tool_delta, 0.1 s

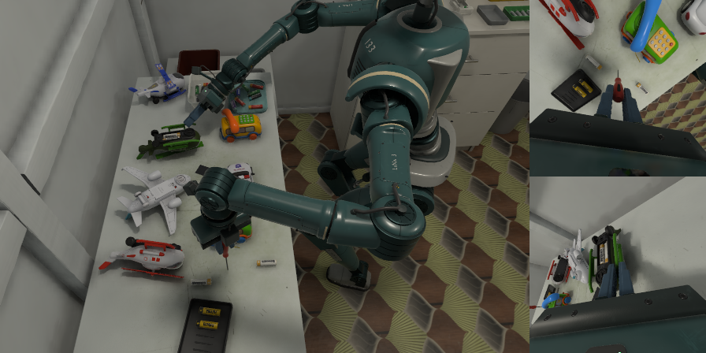R -233 788 831, -68 50 -53, -28 49 82, 6. L -86 726 379, -1 100 0, 83 1 55, 17. Base. Camera 1614, 0 79 62, 100 0 0

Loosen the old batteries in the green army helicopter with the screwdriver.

R500500500500500500494 L501500513500500500497 B500500500
